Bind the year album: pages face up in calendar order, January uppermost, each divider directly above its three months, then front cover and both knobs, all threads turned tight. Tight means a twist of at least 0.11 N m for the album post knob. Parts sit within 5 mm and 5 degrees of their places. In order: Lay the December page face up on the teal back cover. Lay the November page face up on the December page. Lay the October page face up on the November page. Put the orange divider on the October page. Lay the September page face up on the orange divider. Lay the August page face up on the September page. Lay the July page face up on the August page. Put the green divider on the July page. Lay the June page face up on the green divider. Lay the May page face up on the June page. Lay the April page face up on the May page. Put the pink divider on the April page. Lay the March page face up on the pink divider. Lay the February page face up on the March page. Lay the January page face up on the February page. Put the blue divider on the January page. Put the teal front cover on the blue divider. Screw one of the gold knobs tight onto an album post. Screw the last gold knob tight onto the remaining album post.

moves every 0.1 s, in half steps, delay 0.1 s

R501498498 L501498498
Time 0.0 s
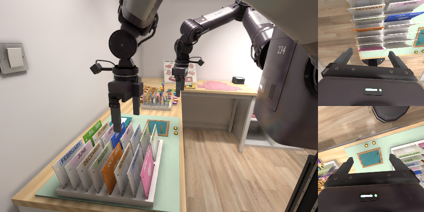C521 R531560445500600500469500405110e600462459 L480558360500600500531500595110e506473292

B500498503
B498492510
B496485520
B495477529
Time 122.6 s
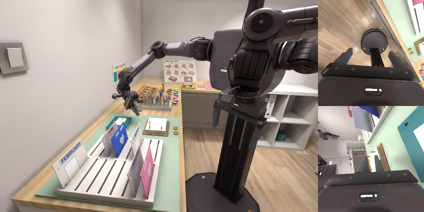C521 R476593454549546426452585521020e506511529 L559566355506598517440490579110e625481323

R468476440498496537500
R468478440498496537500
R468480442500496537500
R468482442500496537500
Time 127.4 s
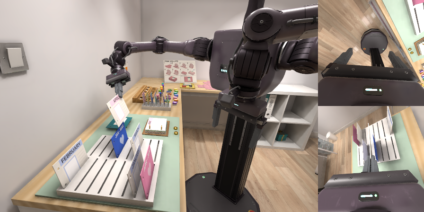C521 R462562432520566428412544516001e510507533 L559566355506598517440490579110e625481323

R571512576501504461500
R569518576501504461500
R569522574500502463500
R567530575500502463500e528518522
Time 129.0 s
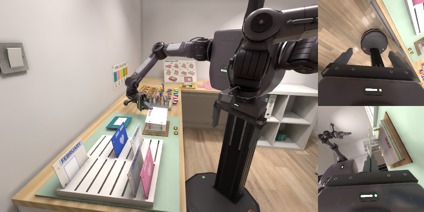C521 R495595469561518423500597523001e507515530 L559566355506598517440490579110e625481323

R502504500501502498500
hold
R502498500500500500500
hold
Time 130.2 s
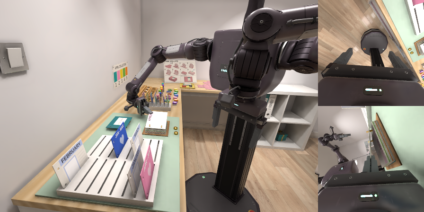C521 R495602469561517423503597523001e506520528 L559566355506598517440490579110e625481323

hold
hold
R504498501
hold
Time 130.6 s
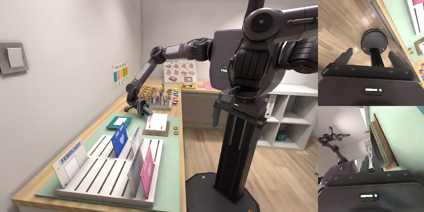C521 R496602469561517423503597523027e506520528 L559566355506598517440490579110e625481323

hold
R502498500
hold
R498498509
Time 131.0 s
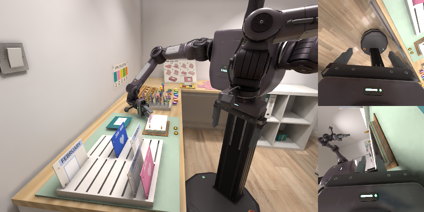C521 R496602469561517423503597523030e506520528 L559566355506598517440490579110e625481323

R492498518
R484498528
R480498537
R481498535
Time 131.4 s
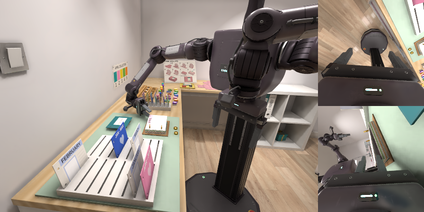C521 R492603475561517423503597523030e504519526 L559566355506598517440490579110e625481323

R487498524
R496496511
hold
hold
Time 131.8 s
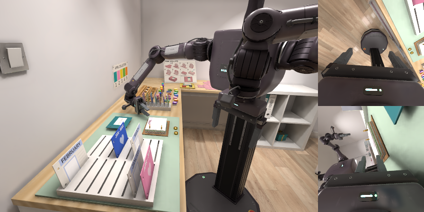C521 R490602479561517423503597523030e503519525 L559566355506598517440490579110e625481323

hold
R504494483499498506490
R505490460499498515500
R507482433500498525500
R510476411499496533500
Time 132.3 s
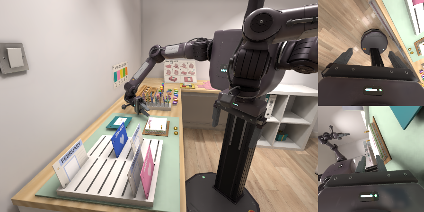C521 R490601473561521423495597523030e506517528 L559566355506598517440490579110e625481323

R510472399500496537500
R507470398500496537500
R505472398498496537500
R505474398498496537500
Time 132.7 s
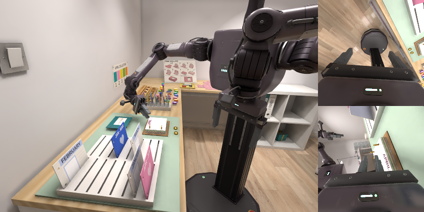C521 R492595451556537426468592522020e509513532 L559566355506598517440490579110e625481323

R507476398498498537500
R507476398498498537500
R507476398498496537500
R507480398500496537500
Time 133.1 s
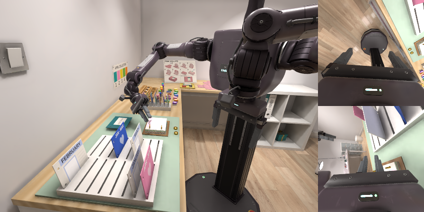C521 R492591428545551426443580520020e507513530 L559566355506598517440490579110e625481323

R505482398500496537500
R505484398498496537500
R505484398499496539500e464498441
R505486398499496539500e461498431
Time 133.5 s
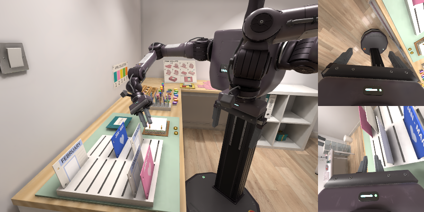C521 R493587405532562428422561517020e499514519 L559566355506598517440490579110e625481323

R505488398498496537500e464500422
R506488400498496537500e466498415
R504486403498498535500
R506488408499498533500
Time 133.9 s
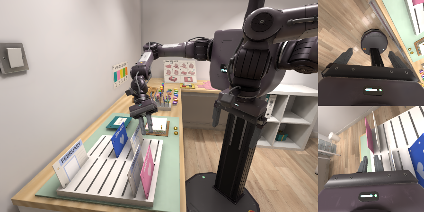C521 R493584383516568428408536514020e492513502 L559566355506598517440490579110e625481323

R504490429500498527500
R502492456500498518500
R501496479498500511500
R502498491499500504500
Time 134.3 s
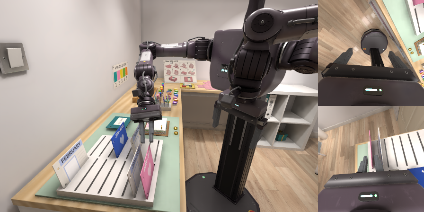C521 R494583369505570429403520513020e490513491 L559566355506598517440490579110e625481323

hold
R502498500
hold
hold
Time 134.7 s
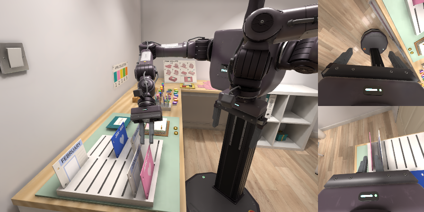C521 R494583368504570428403519513020e489513490 L559566355506598517440490579110e625481323

hold
hold
R501498504
R499498504
hold
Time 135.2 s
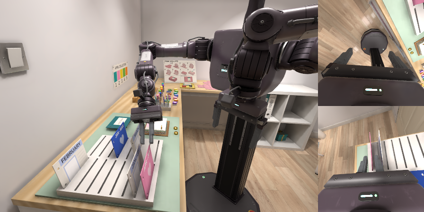C521 R493583368504570428403519513020e489513491 L559566355506598517440490579110e625481323

hold
hold
R504508501
R507520503
R509534502
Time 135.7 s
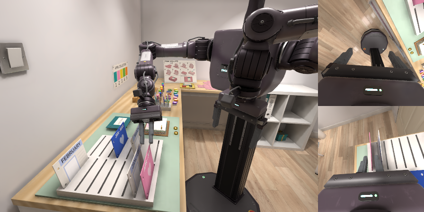C521 R494584368504570429403519513020e490514490 L559566355506598517440490579110e625481323

R510540500
R508536500
R506522501
R504512501
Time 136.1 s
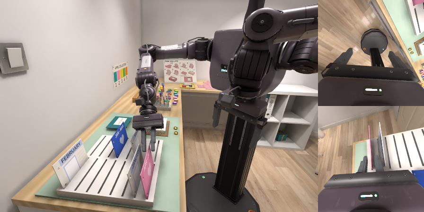C521 R495592368504570429403519513020e490517489 L559566355506598517440490579110e625481323

R502502501
hold
R502498501500500500480
hold
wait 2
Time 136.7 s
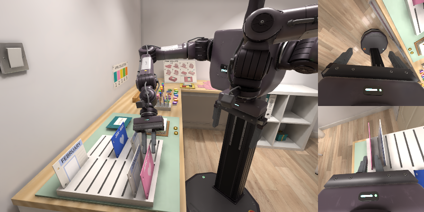C521 R496593368504570428403519513020e490518489 L559566355506598517440490579110e625481323

hold
hold
hold
hold
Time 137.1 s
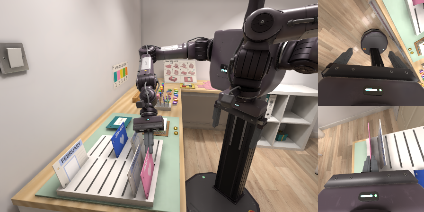C521 R495593368504570428403519513001e490518489 L559566355506598517440490579110e625481323

R499478502
R494456501
R488426503e497462507
R484406504
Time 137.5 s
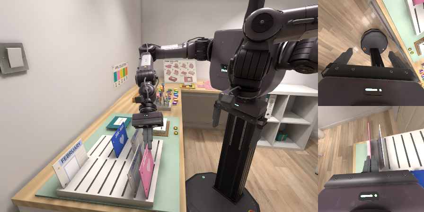C521 R494584368504570428403519513001e489513490 L559566355506598517440490579110e625481323

R482400504
R485412507500500498500
R489438525500500492500
R495466548501502485500
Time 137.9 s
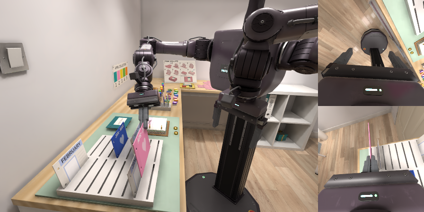C521 R491566371506570428403521513001e490506495 L559566355506598517440490579110e625481323

R502490578500504475500
R506506599501504467500
R506516607500504463500
R506520607499504461500
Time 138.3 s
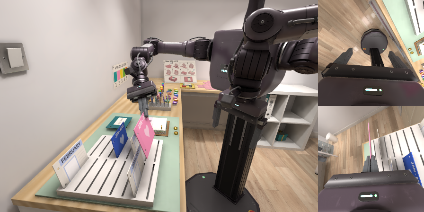C521 R491566390519567428411542516001e496508514 L559566355506598517440490579110e625481323

R508522607501502461500
R508520607502502463500
R508520607502504463500
R508520607500504463500
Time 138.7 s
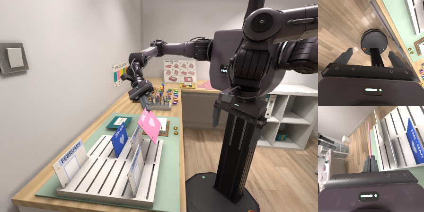C521 R493571414535559427427566519001e507510530 L559566355506598517440490579110e625481323

R508518607500504463500
R508518607502504463500
R508518607502504463500
R506518605502504463500
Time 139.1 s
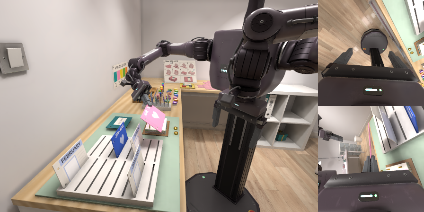C521 R494575438548547426450584521001e516510539 L559566355506598517440490579110e625481323

R505520603502502463500
R507524601502502463500
R505530593502504463500
R505538583502504463500
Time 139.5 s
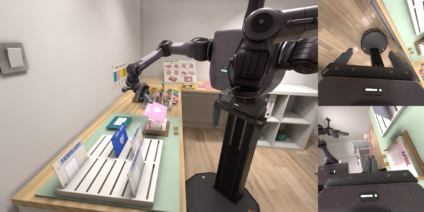C521 R495580460557532424476595522001e518510540 L559566355506598517440490579110e625481323

R506550560500502465500
R504560534499502469500e441530440
R505556513501500479500e453528447
R505542503501500487500
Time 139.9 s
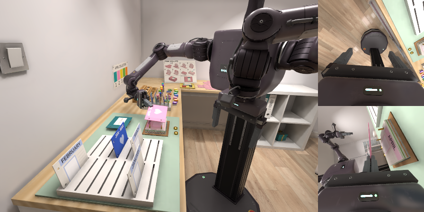C521 R495592470561518423498598522001e507515530 L558566355506598517440490579110e625481323

R506528499502500491500
R504512499
R504502499500500500500
hold
